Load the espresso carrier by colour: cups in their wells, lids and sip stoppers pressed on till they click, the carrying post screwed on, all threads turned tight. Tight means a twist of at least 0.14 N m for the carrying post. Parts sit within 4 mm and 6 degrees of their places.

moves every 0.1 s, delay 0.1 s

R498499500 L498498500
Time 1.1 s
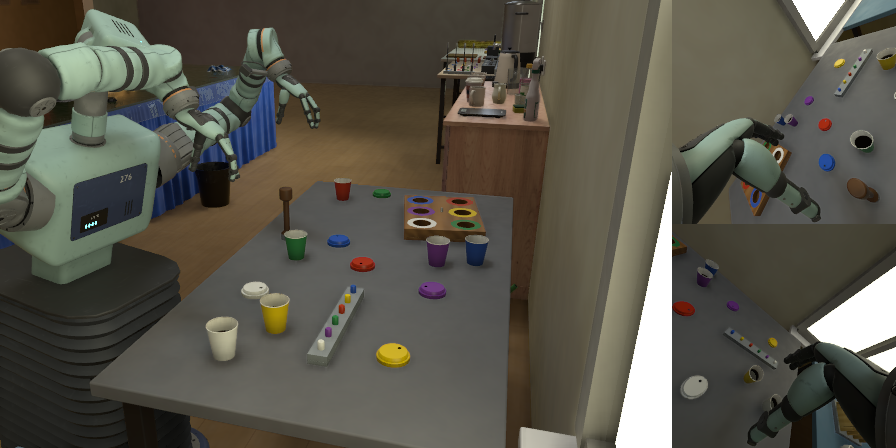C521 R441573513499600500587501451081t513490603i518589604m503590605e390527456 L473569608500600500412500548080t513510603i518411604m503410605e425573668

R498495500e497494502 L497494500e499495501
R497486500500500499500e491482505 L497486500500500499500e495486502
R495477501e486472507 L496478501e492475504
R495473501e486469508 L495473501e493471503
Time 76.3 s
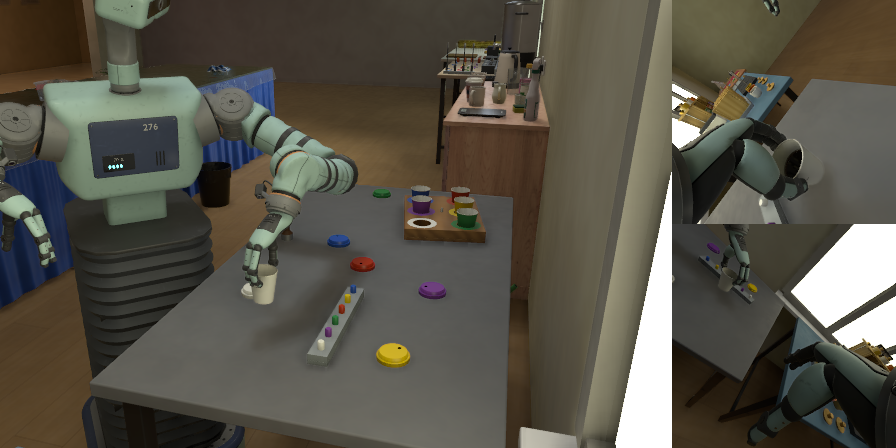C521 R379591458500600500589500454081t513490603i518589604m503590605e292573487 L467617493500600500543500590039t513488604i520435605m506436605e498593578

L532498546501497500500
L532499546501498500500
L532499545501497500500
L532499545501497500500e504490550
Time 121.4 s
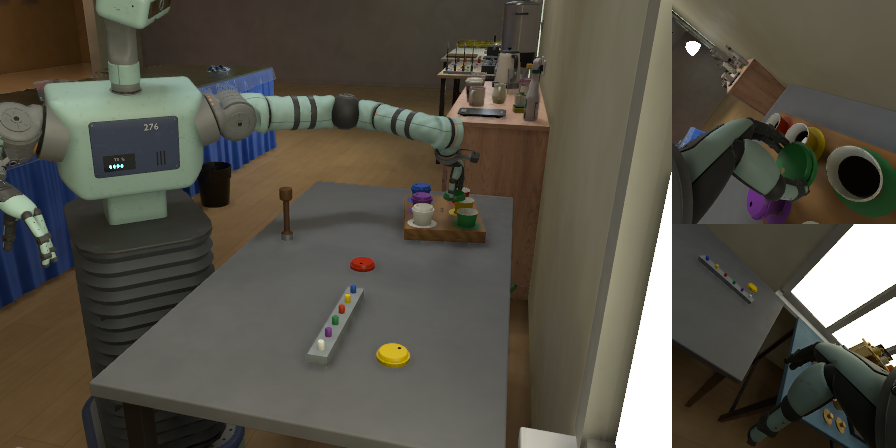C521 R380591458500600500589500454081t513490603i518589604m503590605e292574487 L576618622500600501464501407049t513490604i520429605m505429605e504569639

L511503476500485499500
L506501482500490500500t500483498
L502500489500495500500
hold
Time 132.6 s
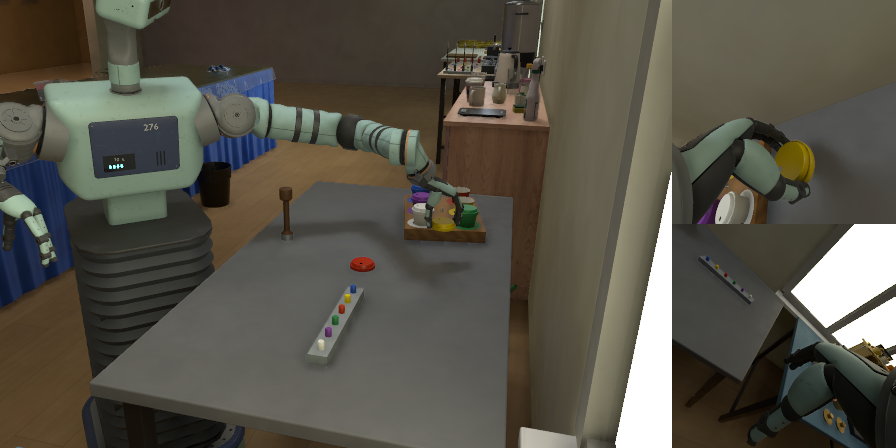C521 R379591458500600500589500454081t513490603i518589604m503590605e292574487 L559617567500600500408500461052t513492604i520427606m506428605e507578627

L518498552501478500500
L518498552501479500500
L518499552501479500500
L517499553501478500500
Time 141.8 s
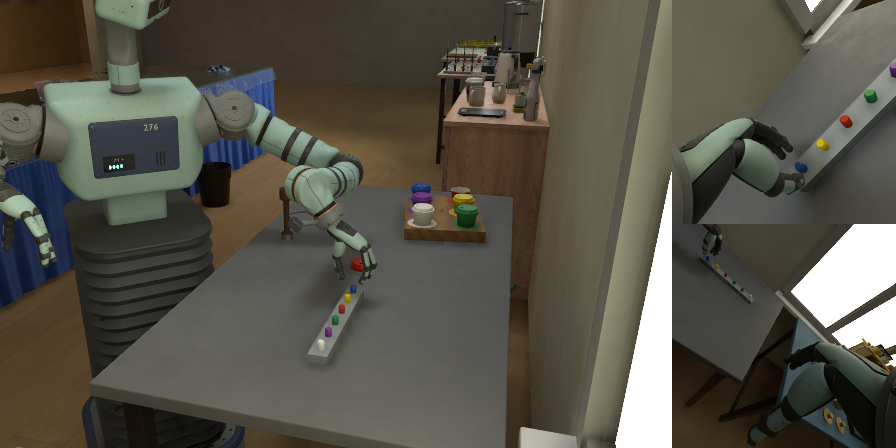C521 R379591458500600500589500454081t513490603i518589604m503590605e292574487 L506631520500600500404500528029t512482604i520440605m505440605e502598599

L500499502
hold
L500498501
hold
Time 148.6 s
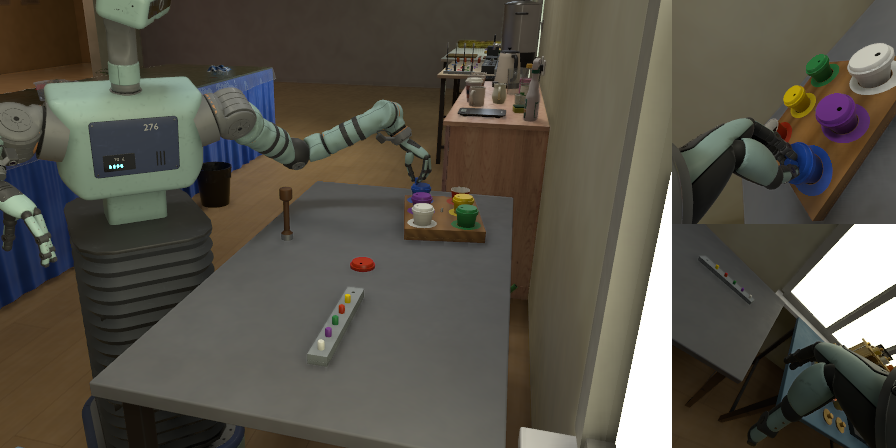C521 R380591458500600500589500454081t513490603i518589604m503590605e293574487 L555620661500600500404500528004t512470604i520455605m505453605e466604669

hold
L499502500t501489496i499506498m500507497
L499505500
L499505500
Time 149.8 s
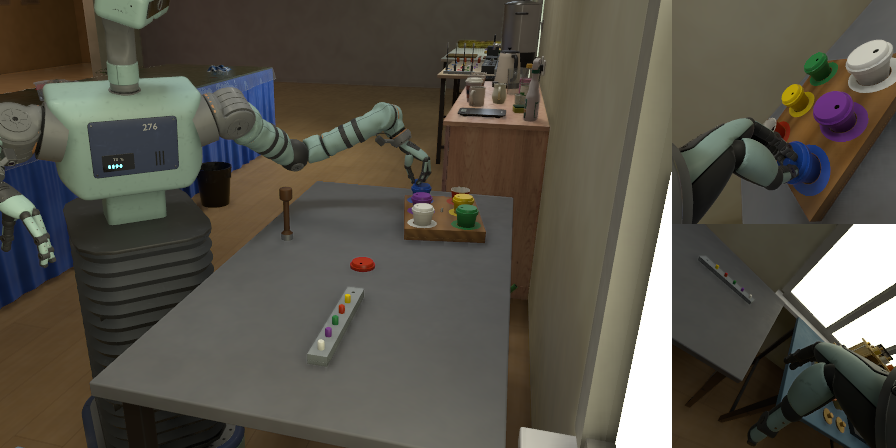C521 R379591458500600500589500454081t513490603i518589604m503590605e293574487 L555621661501600500404500528003t512470604i520456605m505453604e466604668

Lt500501500i500498500m501498500
Lt500502500i500498500m500498500
Lt500502500i500498500m500498500
Lt500506500i501492500m500493500
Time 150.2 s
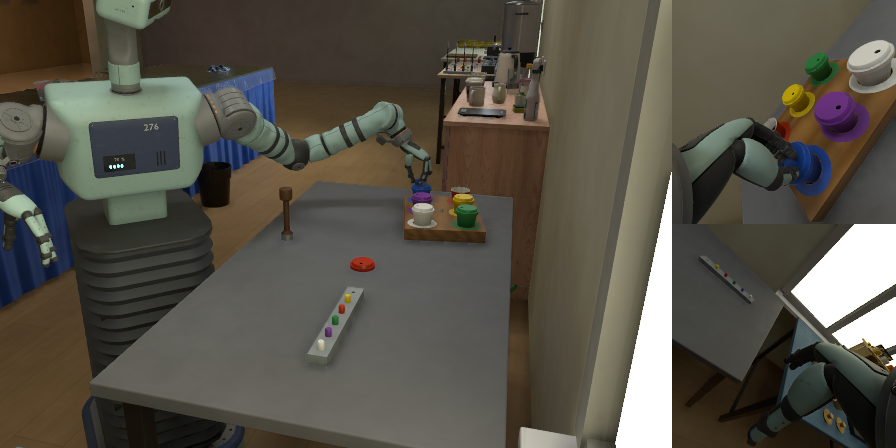C521 R380591458500600500589500454081t513490603i518589604m503590605e293574487 L555621661500600500404500528007t512472604i521454605m506451605e466604669

L499495501t501509500i500487500m500490500
L499491501t501507500
L499489500m500495501
L498489500i499497501
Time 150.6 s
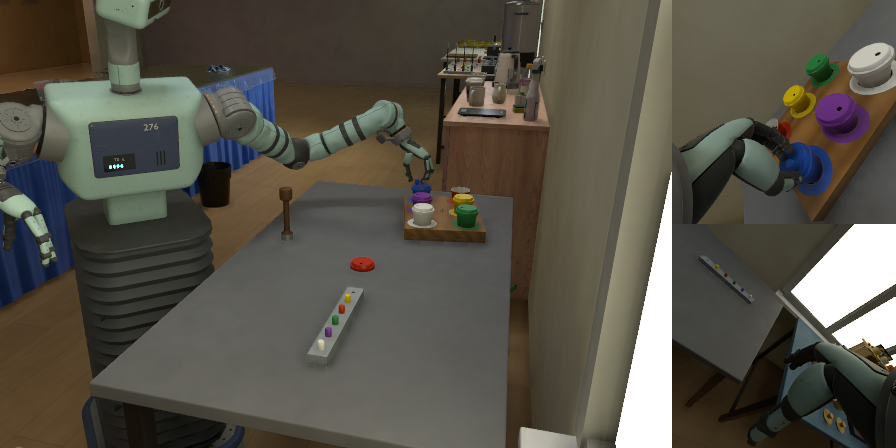C521 R380591458500600500589500454081t513490603i518589604m503590605e293574487 L555619661500600500404500528025t512480604i521443605m506442605e466603669

L498490501
L499492501
L499495501
hold
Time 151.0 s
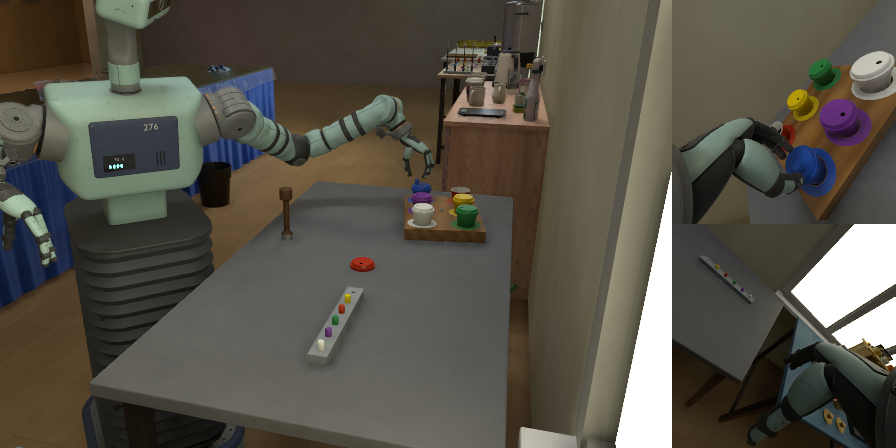C521 R379591458500600500589500454081t513490603i518589604m503590605e293574487 L555616661500600500404500528029t512481604i520440606m506440605e467601670

L499498500
hold
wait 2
L503498500e505501496
L507499500
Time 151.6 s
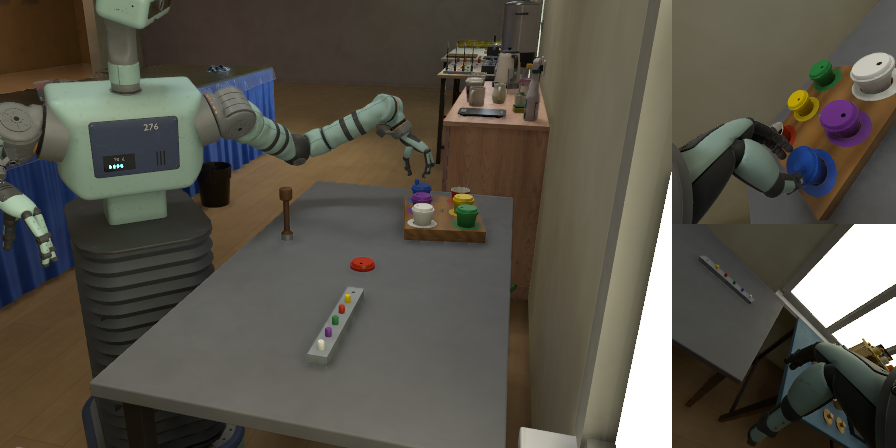C521 R379591458500600500589500454081t513490603i518589604m503590605e293574487 L555616661500600500404500528029t512481604i520440606m506440605e467601670

L511500499
L512500498
L508501499
L504504500
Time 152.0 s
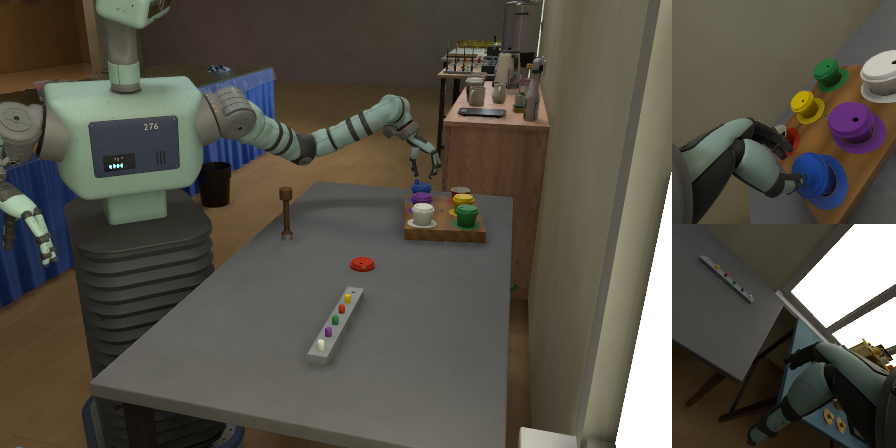C521 R380591458500600500589500454081t513490603i518589604m503590605e293574487 L560616660500600500404500528029t512481604i520440606m506440605e471600668

L501506500
L499507500
L499510501t501500501
L500512501
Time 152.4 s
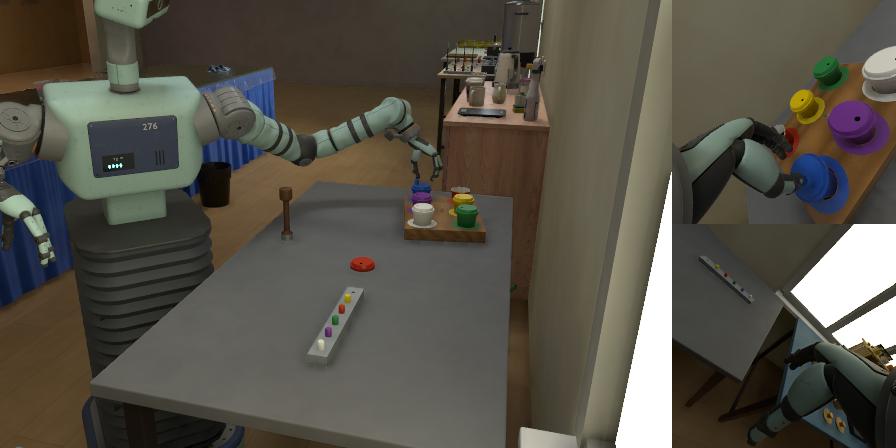C521 R379591458500600500589500454081t513490603i518589604m503590605e293574487 L561618660500600500404500528028t512481603i520440606m506440605e472601667

L501513501
L502514502t502503502
hold
Lt502505502
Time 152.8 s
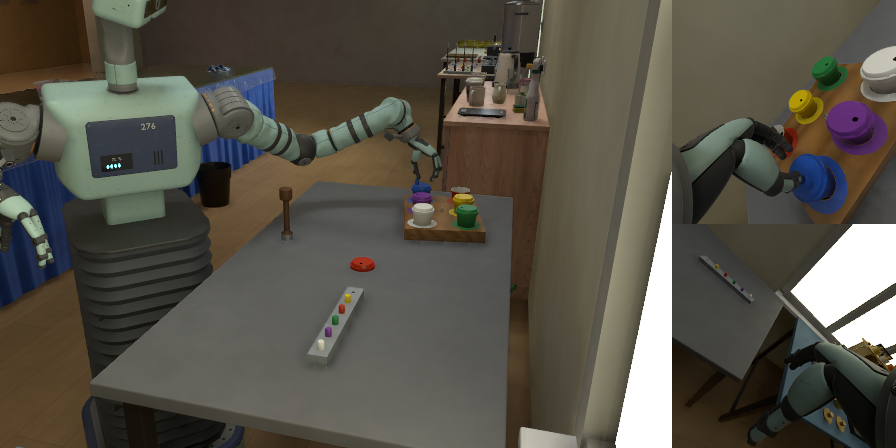C521 R378591458500600500589500454081t513490603i518589604m503590605e293574487 L560618660500600501404500529026t511478604i520440606m506440605e472601667

Lt503506502
hold
L501515503t503507502
L500516502
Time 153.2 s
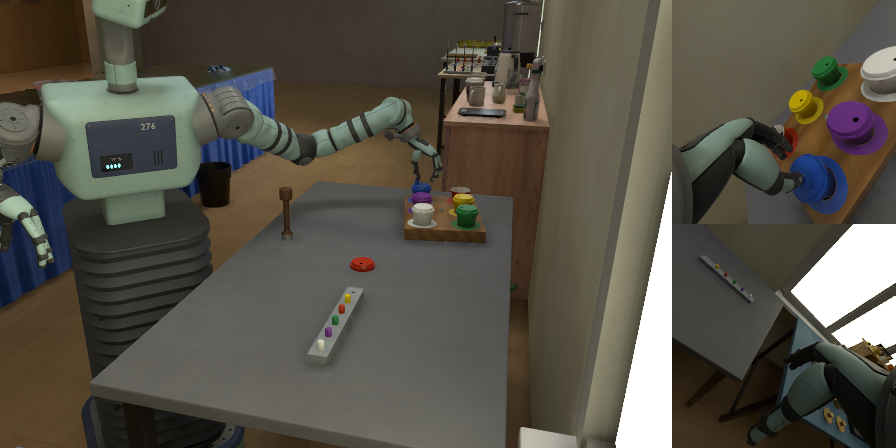C521 R379591458500600500589500454081t513490603i518589604m503590605e293574487 L561618660499600501404499529026t512479604i520440606m506440605e473600667

L499517502t504507502
L500518504t504508502
L502518506t505509502
L503518504
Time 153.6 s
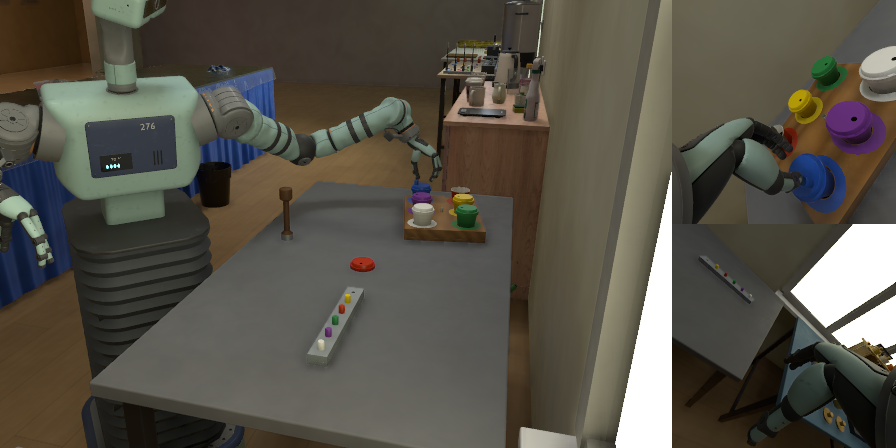C521 R378591458501600500589499454081t513490603i518589604m503590605e293574487 L560618660499600501404499529027t512479604i520440606m506440605e472601667

L503518502t504509501
L502518502t503508501
L500518502
L500518503t503502501
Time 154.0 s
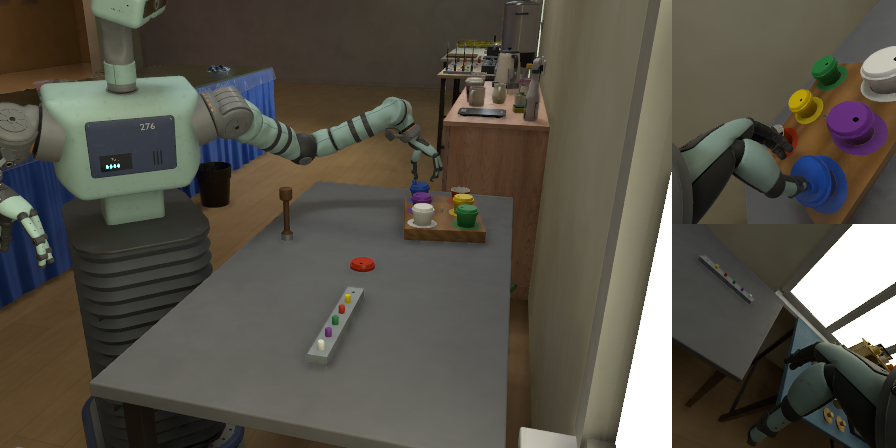C521 R378591458501600500589500454081t513490603i518589604m503590605e293574487 L561618660499600501404498529037t513489605i520440606m506440605e473600666

Lt503496501
Lt502487501
Lt502483500
Lt502479500
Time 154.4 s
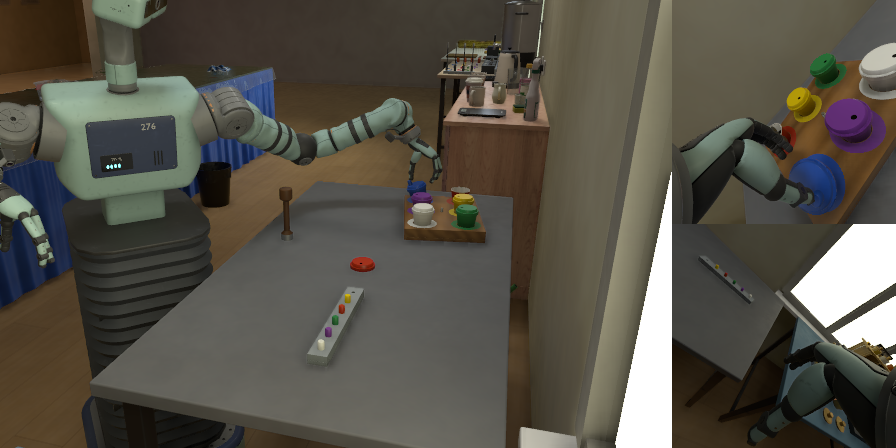C521 R379591458500600500589500454081t513490603i518589604m503590605e293574487 L560619660498600501404497528046t513498605i520440606m506440605e473600667

Lt503476499
Lt503474498
Lt503472497
Lt503470496
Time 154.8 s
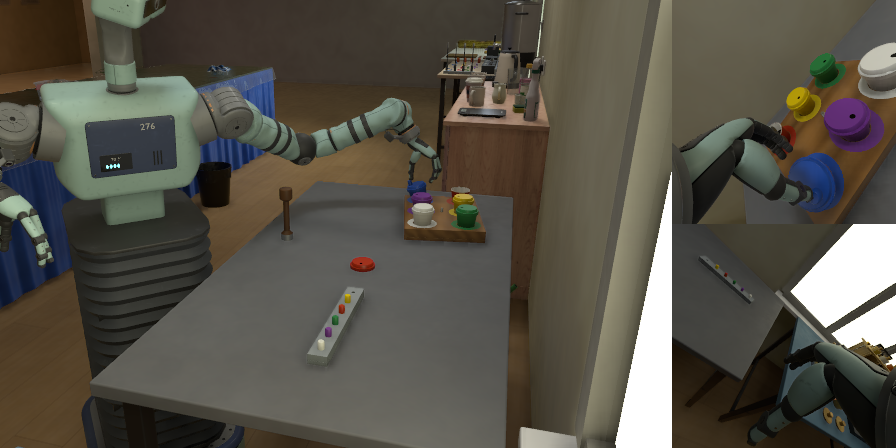C521 R378591458501600500589499454081t513490603i518589604m503590605e293574487 L560619660497600501404497528043t513496605i520440606m506440605e473600667

L504514502t503468495
Lt502466494
Lt502464492
Lt502463491
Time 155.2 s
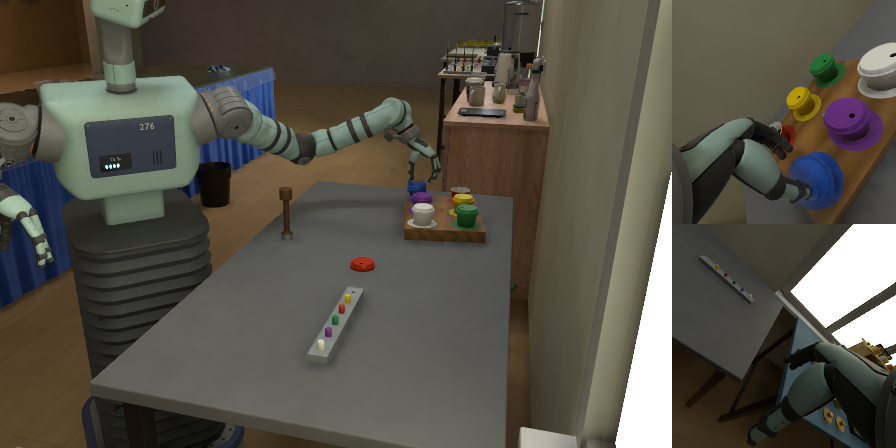C521 R378591458501600500589499454081t513490603i518589604m503590605e293574486 L559619660497600501404497528041t513493605i520440606m506440605e473600667

Lt503463490
Lt503476492
Lt499504503
L497492500t497524508i500496500m500496500
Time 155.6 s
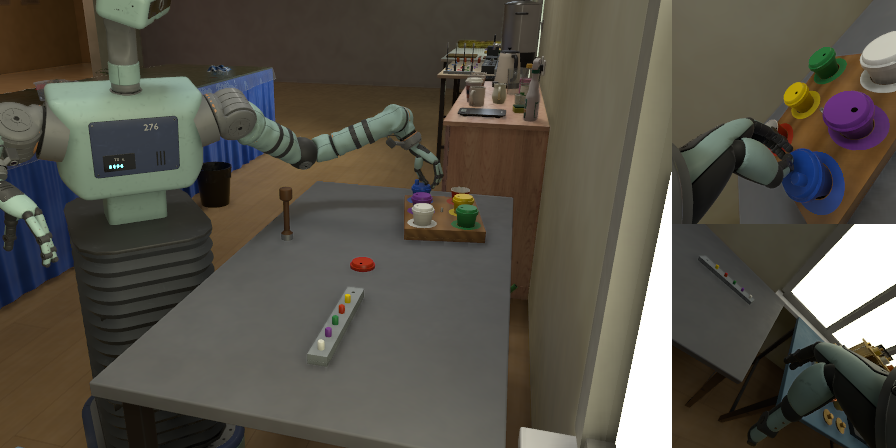C521 R380591458500600500589500454081t513490603i518589604m503590605e293574487 L562623660499600500404499528005t516457597i520440606m506440605e472603666

L495483501t497536508i500491500m500490500
L497479501t498540503i500486500m500486500
L500480500i500483500m500483500e504492502
L499482497t500519499i500484500m500483500e504494501
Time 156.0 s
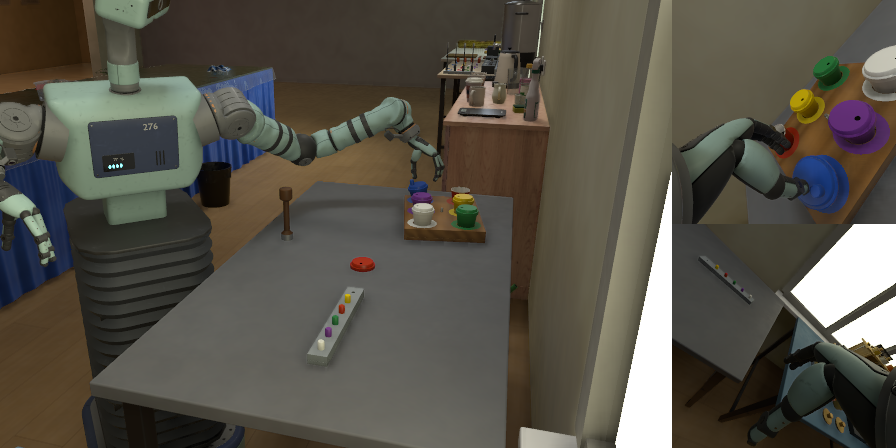C521 R379591458500600500589500454081t513490603i518589604m503590605e293574487 L561617660500600500404500528054t513495605i520428606m506429606e472600667

L496483493500499500500t500508499
L491486484500498500500t500503500i500495499
L484492472500497500500
L479497462500496500500
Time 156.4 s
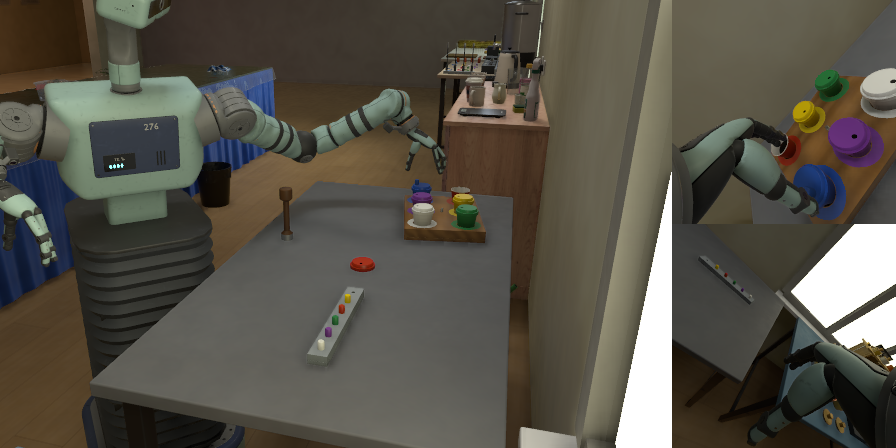C521 R380591458500600500589500454081t513490603i518589604m503590605e293574487 L558611655500600500403500526080t513507604i520416606m506414606e472598669

L477499455500495500500e491508501
L476499452500495500500e496506499
L475499452499495501500e499501500
L475499452499495501500e503497500
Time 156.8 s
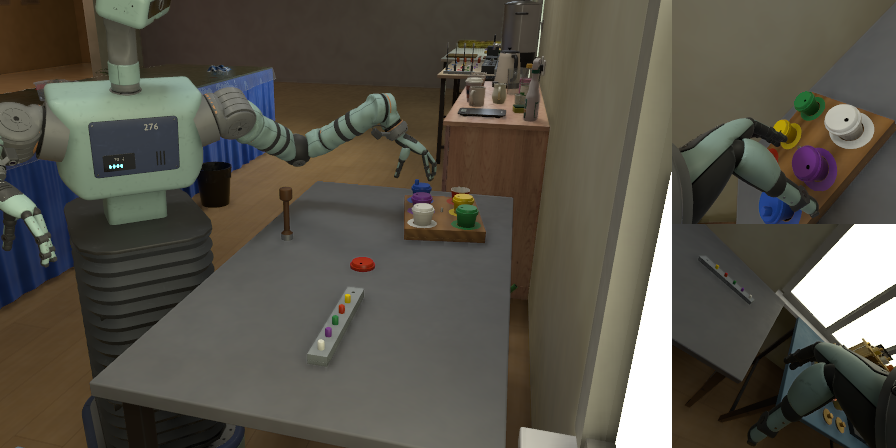C521 R380591458500600500589500454081t513490603i518589604m503590605e293574487 L549611635501600501402500519078t513507604i520418606m506414606e468601669

L475499452499495500500e508494498
L475499452499495500500e513491497
L476499451499495501500e519487495
L476499451499495501500e525482491
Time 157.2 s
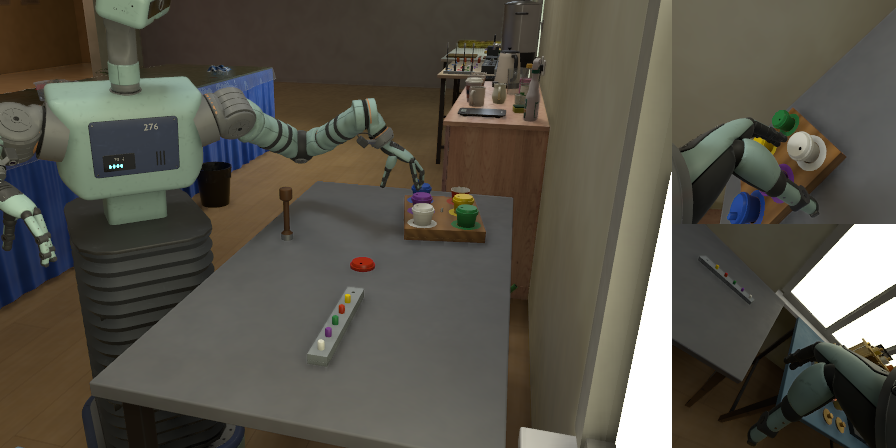C521 R379591458500600500589500454081t513490603i518589604m503590605e293574487 L538611613501600501401501511078t513507604i520418606m506414606e471599669

L476498452500495501500e530477488
L475500452500495501500
L476503452499496500500
L477510454499496500500
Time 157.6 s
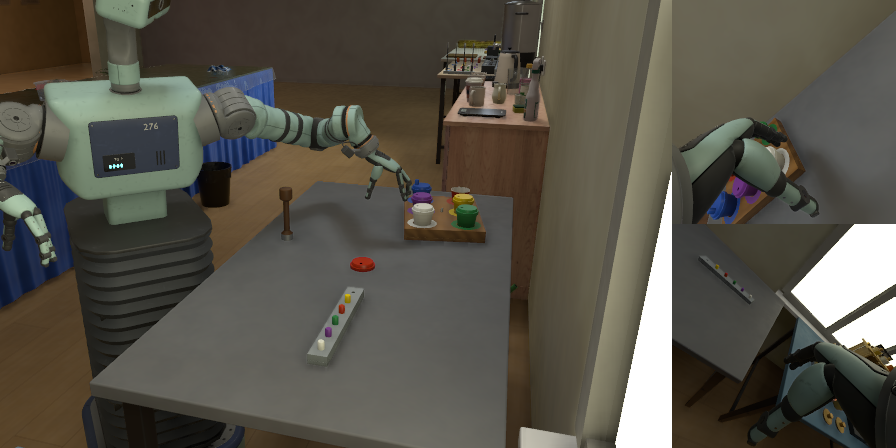C521 R379591458500600500589500454081t513490603i518589604m503590605e293574487 L527612591500600501400500503078t513507604i520418606m506414606e484588664

L478519457499495501500
L479526460499496501500e530479460
L481531464499496500500e525494457
L485532470499496500500e517513461
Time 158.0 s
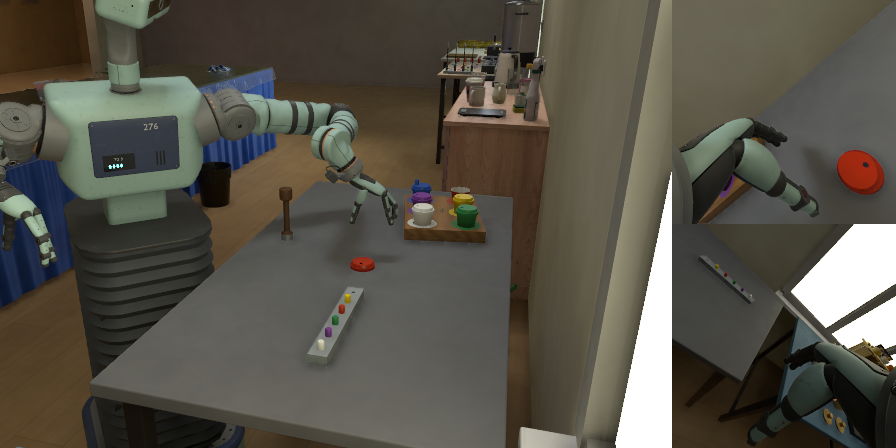C521 R379591458500600500589500454081t513490603i518589604m503590605e293574487 L518622573500600501400500496078t513507604i520418606m506414606e498576649

L488530476e507529469
L491523482499499501500
L494514491
L496507497
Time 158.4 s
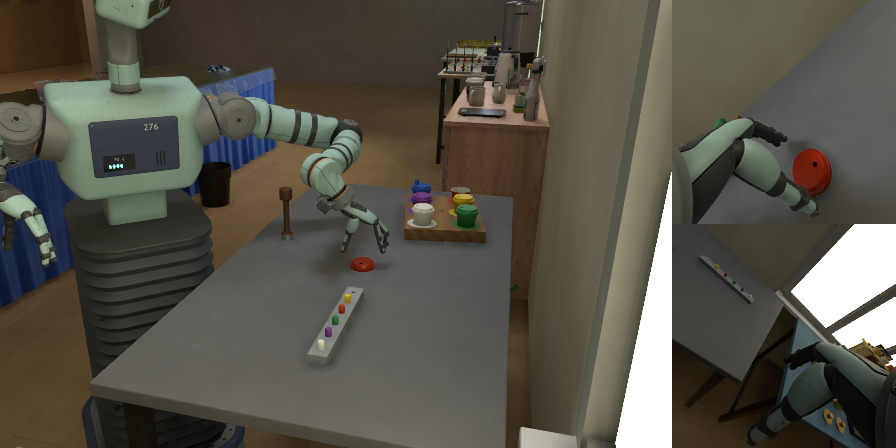C521 R380591458500600500589500454081t513490603i518589604m503590605e292574487 L513634563500600500400500492078t513507604i520418606m506414606e503584636

hold
L500499500500500500500
L500499500
hold
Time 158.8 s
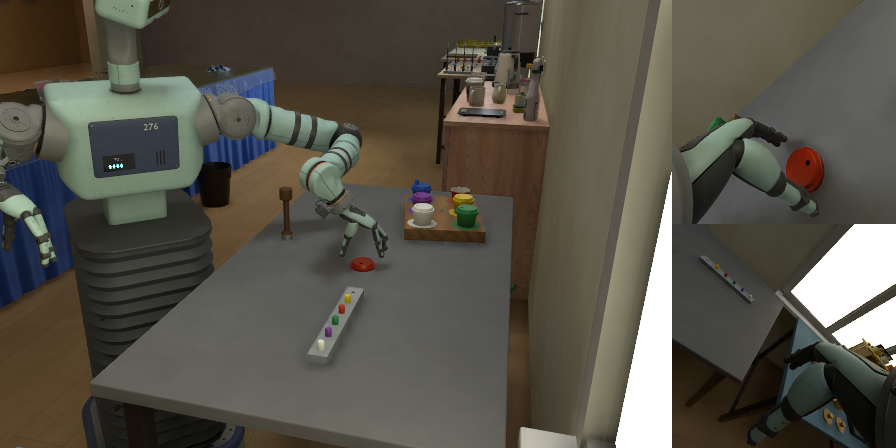C521 R379591458500600500589500454081t513490603i518589604m503590605e292574487 L513635562500600500400500492078t513507604i520418606m506414606e503586634

L499503501t500494500i500500499m500505500
L500512501t500488500i500506499m500510500
L500515500t500488500i500506499m500511500
L500512500t500490499m500511499
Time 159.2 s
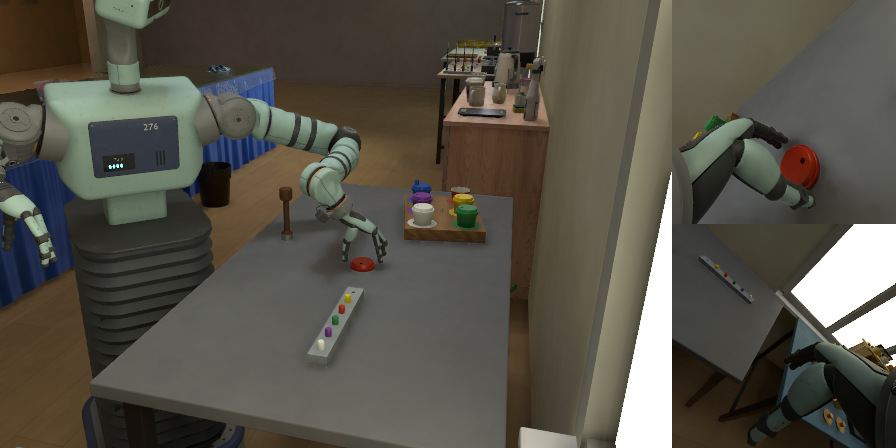C521 R379591458500600500589500454081t513490603i518589604m503590605e292574487 L513639562500600500400500492064t513499605i520423607m506421606e502589634

L500507500t500489500i500506499m500512500
Lt500499500i500509500m499500500
Lt500499500i500502500m500501500
Lt500492500i500499500m500504500
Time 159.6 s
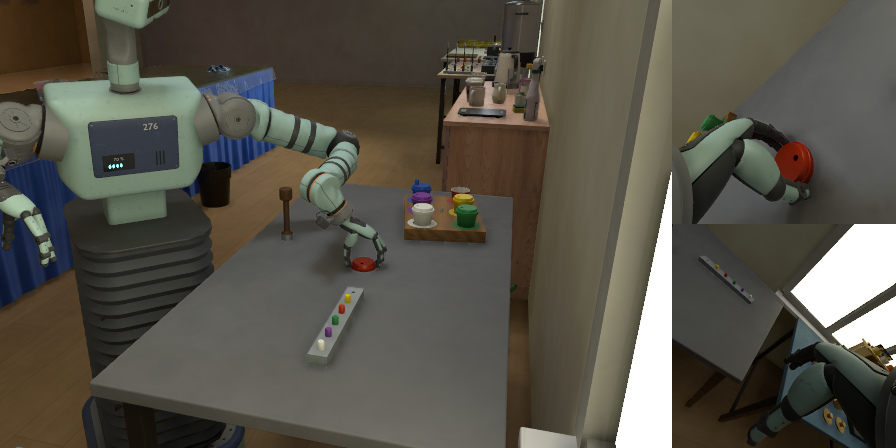C521 R379591458500600500589500454081t513490603i518589604m503590605e292574487 L513642562501600500400501492055t513494604i520428606m505426605e501591634

L499501501t501484499i500501500m500507499
Lt501480498i500505500m500509499
Lt501482498
Li499508500m500511499
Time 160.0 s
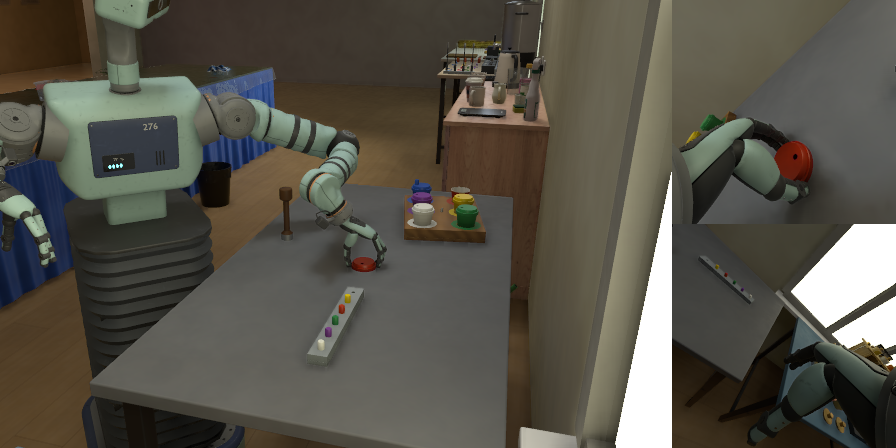C521 R379591458500600500589500454081t513490603i518589604m503590605e292574487 L513642562500600500400500492052t513491604i520426606m505426605e501591634

hold
L499497501
L499491501
L501479502
L503467505
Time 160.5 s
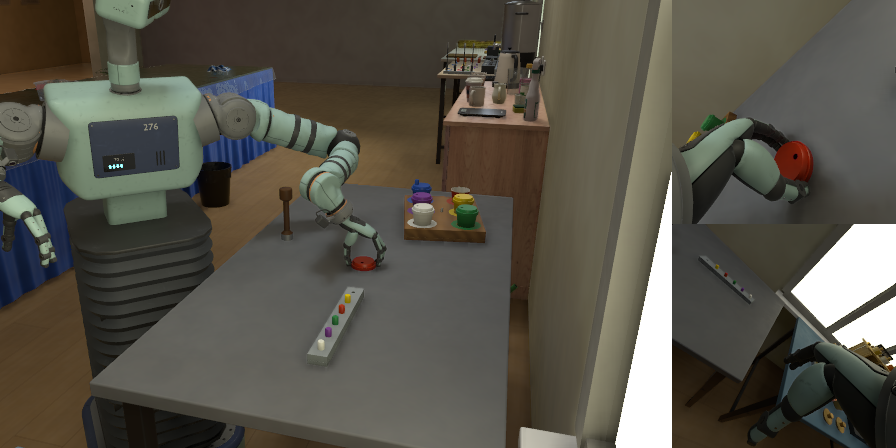C521 R380591458500600500589500454081t513490603i518589604m503590605e292574487 L513639562500600500400500492052t513491604i520426606m505427605e502588634

L507462512
L514461521500501500500e499462522
L520465529500502500500e490473531
L525473534500502500500e482496536
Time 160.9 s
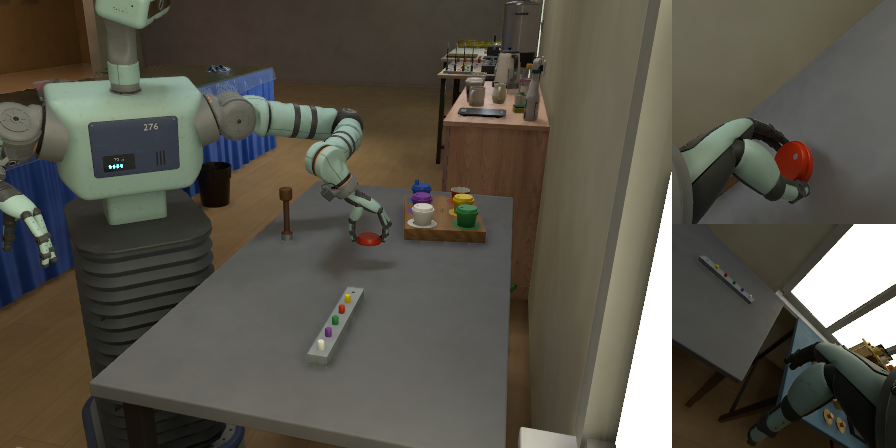C521 R379591458500600500589500454081t513490603i518589604m503590605e292574487 L517625567500600500400500493052t513491604i520426606m505427605e503575640

L528482538500502500500e477516535
L530491542e474527532
L532498543501501499500
L532499543501502499500
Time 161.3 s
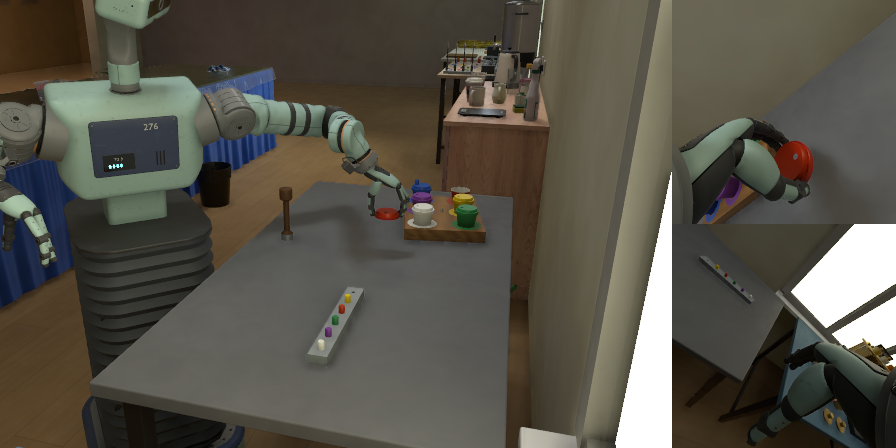C521 R379591458500600500589500454081t513490603i518589604m503590605e292574487 L531617585499600499400499496052t513491604i520426606m505427605e490583659

L531500543501502499500
L530500543
L530501543500501499500
L531501543500502499500
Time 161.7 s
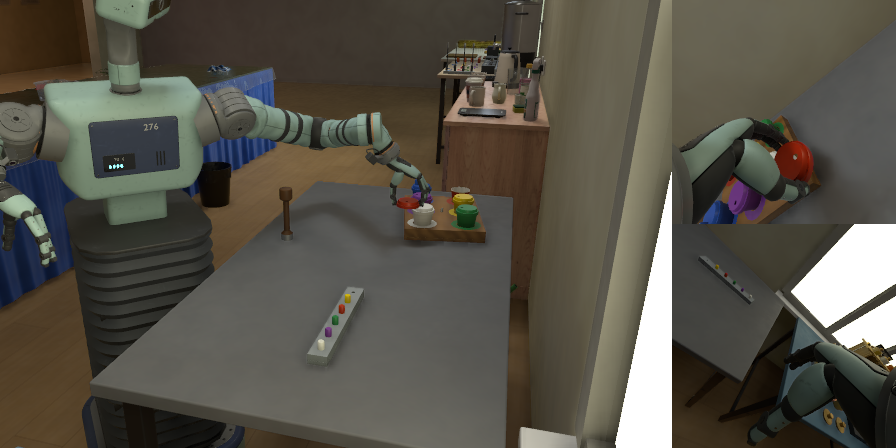C521 R379591458500600500589500454081t513490603i518589604m503590605e293574487 L545616604499600500400499499052t513491604i520426606m505427605e481590666

L531501543501502500500
L530501542501502500500
L530500542501502499500
L531500543500502499500
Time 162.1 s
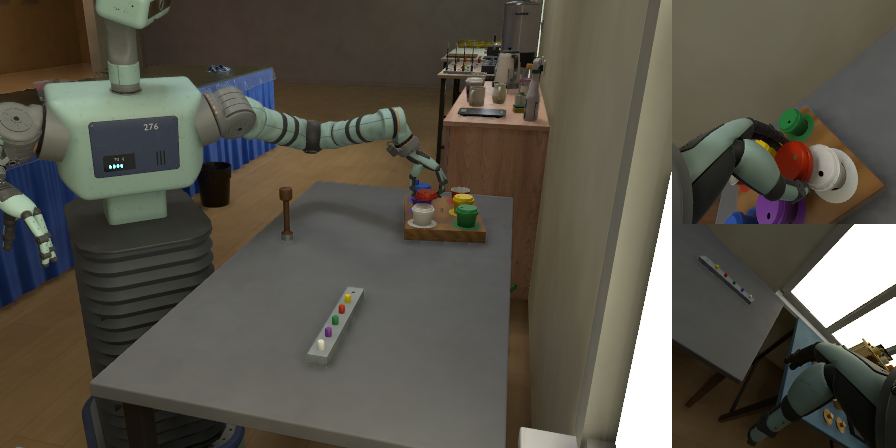C521 R380591458500600500589500454081t513490603i518589604m503590605e293574487 L559617622499600500400499503052t513491604i520426606m505427605e479591667

L531501543
L530501542501502500500
L530501541
L529501540500501499500
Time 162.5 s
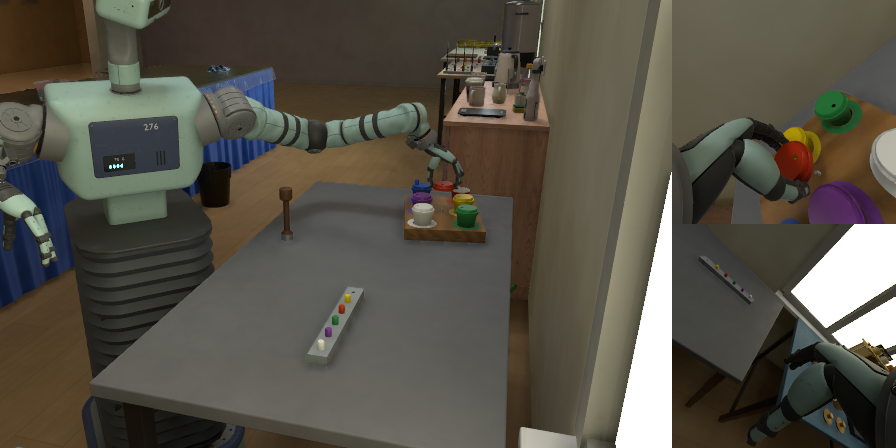C521 R380591458500600500589500454081t513490603i518589604m503590605e293574487 L571617638499600500400499506052t513491604i520426606m505427605e481590665

L526503536500502499500
L521506530
L515508523
L509507515
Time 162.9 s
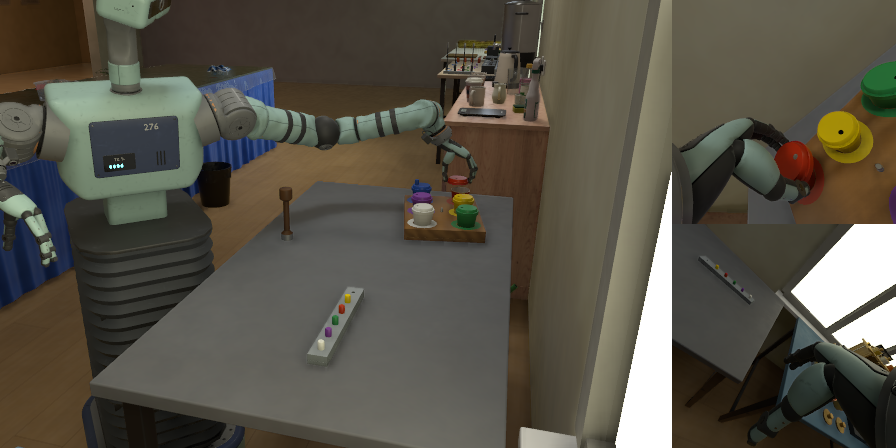C521 R380591458500600500589500454081t513490603i518589604m503590605e293574487 L583618654500600499400500509052t513491604i520426606m505427605e488586659

L504504508
L501501503501500500500
L499500501
hold
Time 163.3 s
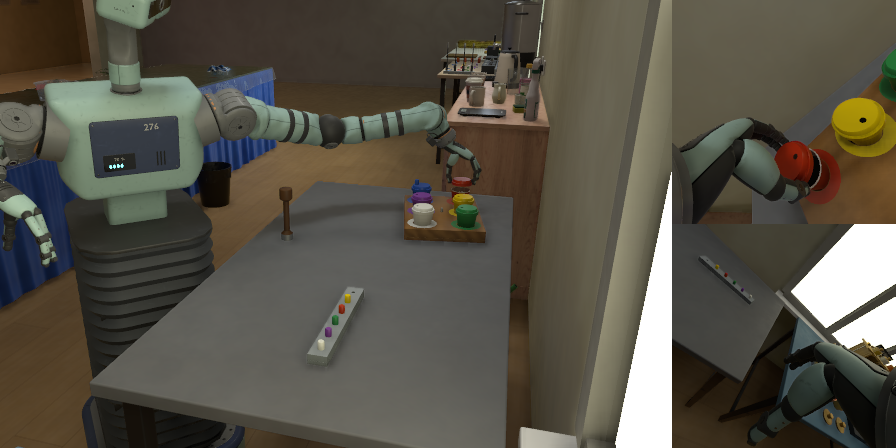C521 R380591458500600500589500454081t513490603i518589604m503590605e293574487 L586620658500600500400500509052t513491604i520426606m505427605e491585656

hold
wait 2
L498498500
hold
L498498500
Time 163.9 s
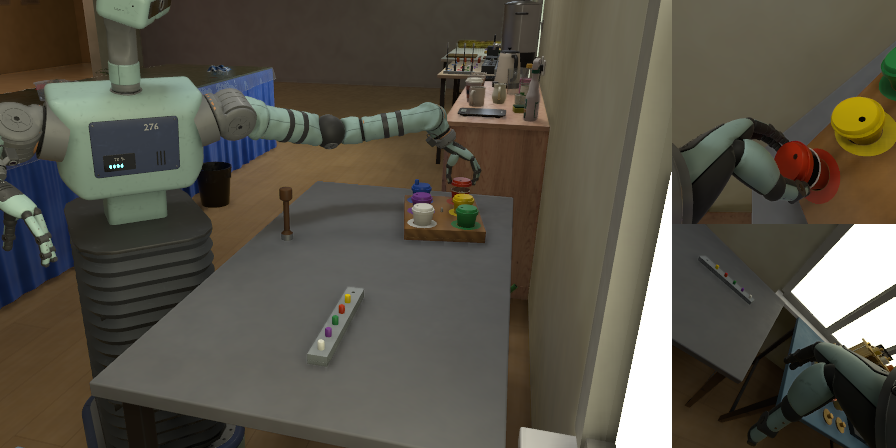C521 R380591458500600500589500454081t513490603i518589604m503590605e293574487 L586620658500600500400500508052t513491604i520426606m505427605e491585657

hold
hold
L499503500t501479497i499509500m500512498
L498508500t502468493i499515499m500517497
L498508500t502466491i499517499m500519496
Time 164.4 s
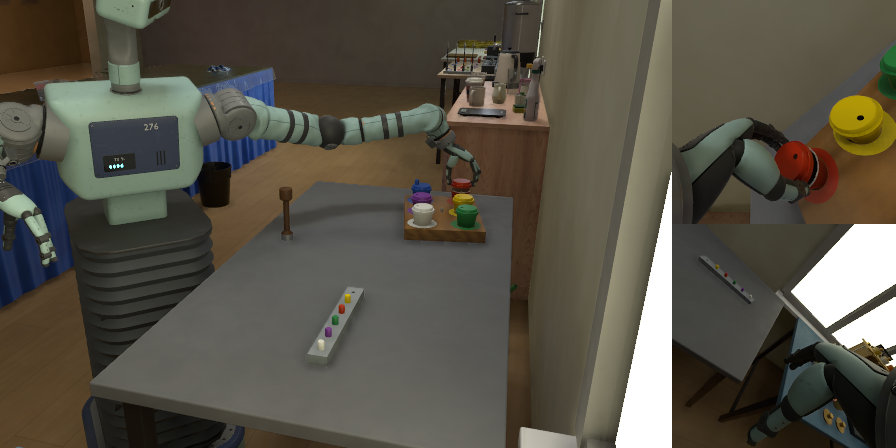C521 R380591458500600500589500454081t513490603i518589604m503590605e293574487 L586622658500600500400500508052t513491604i520427606m505427605e491585657

L499506500t502465491
L499505500i499517498
L498504500
L498505501
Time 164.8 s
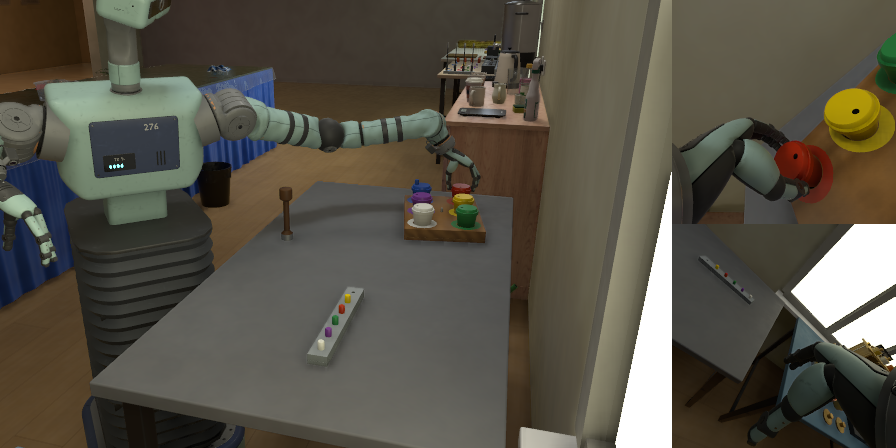C521 R380591458500600500589500454081t513490603i518589604m503590605e293574487 L586625658500600500400500508051t512491605i520427606m506427605e491587656

L499508501
L499511501
L499513502
L499513502
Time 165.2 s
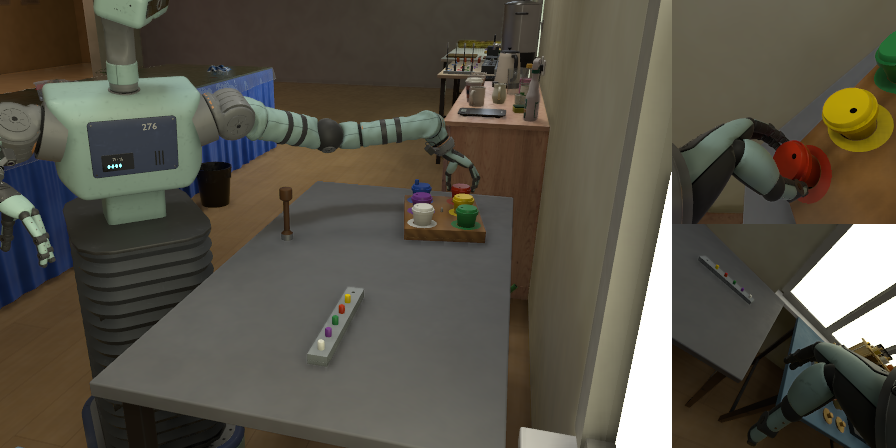C521 R379591458500600500589500454081t513490603i518589604m503590605e293574487 L586626657501600500400501509051t511490604i520427605m506426605e491588655

hold
hold
hold
hold
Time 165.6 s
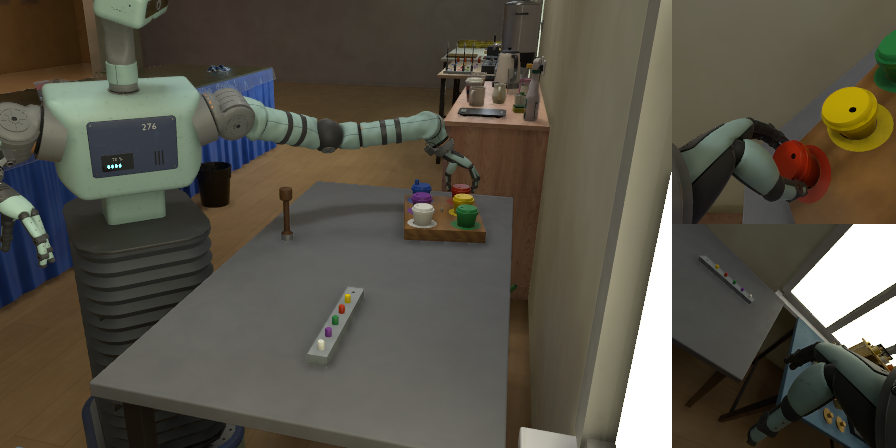C521 R379591458500600500589500454081t513490603i518589604m503590605e293574487 L586626657501600500400501508051t511490604i520427605m506426605e491588656

L499506502t503477496i499511500m499513498
L499501502t501494500i500503500m500503500
L500501502t500501500i500499500m500499500
Lt500501500i500499500
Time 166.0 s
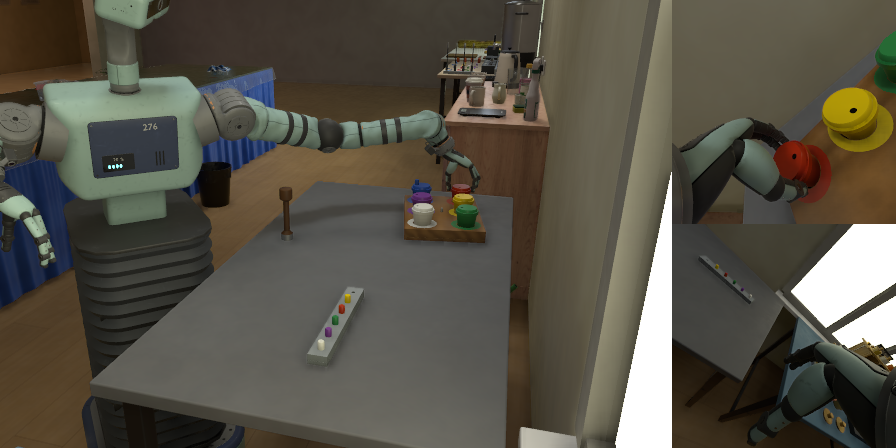C521 R379591458500600500589500454081t513490603i518589604m503590605e293574487 L586626657500600500400500508053t511491605i520426605m505426605e491588656

L498501501t500501500i500498500m500498500
L498500501500499500500t500501500i500498500m500498500
L499498501500490500500t500508499i500493500m500493500
L499498500500478500500t501508500
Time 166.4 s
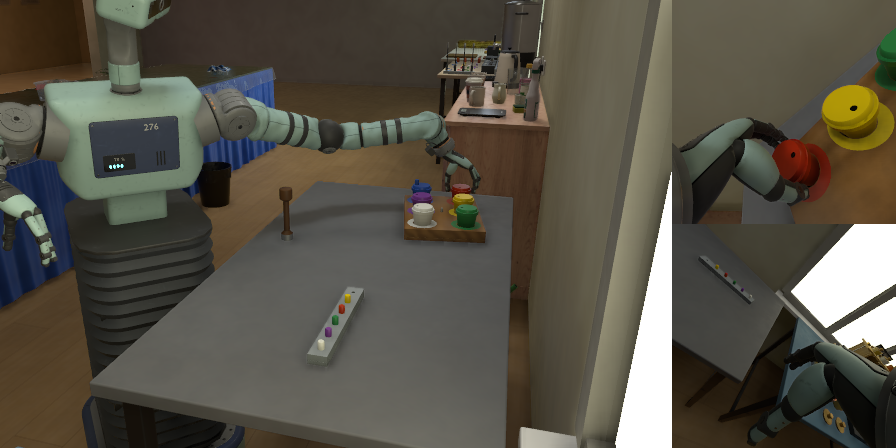C521 R380591458500600500589500454081t513490603i518589604m503590605e293574487 L586626658500600500400500506057t511493604i521423605m505423605e490588656

L498498500500467500500i499497500m500497500e499503499
L498498500500460500500t502502500i499501500m500501500
L499498500500457500500i500503500m500503500
L500497500501458499500t501499500i500503500m500503500
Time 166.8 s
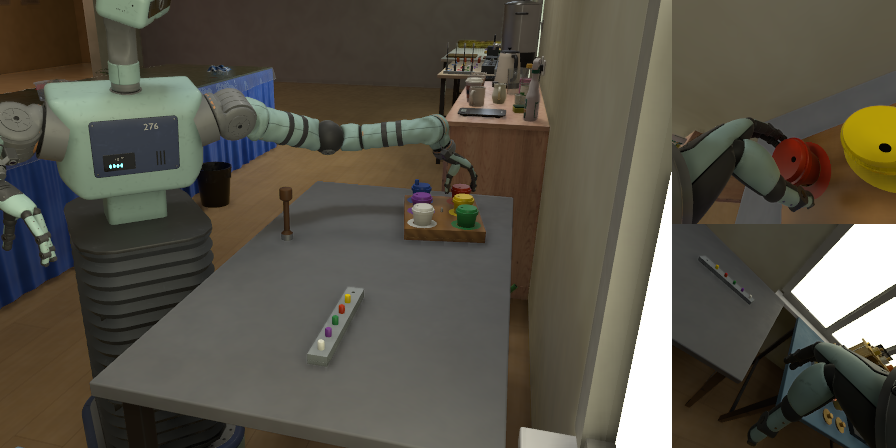C521 R379591458500600500589500454081t513490603i518589604m503590605e293574487 L586627658499600500411499455069t512500604i520419605m505419605e491589656

L500497500501464499500
L499497500500472500500
L498498500500485500500
L498498501500495500500
